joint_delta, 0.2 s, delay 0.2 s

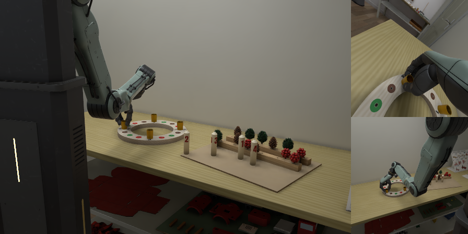R joints 4 19 87 34 -91 -64, 618 82 57, 0 0 -100, 42 91 0, 20, tips 19 36 148, 31 75 150, 8 76 150, -13 49 73. Torso joints 647. Base. Camera -813 -559 506, 93 26 -26, 27 -96 1

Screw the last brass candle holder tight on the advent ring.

R453412625336637851485t503513496i498490497m500493498r500502496 B500500500
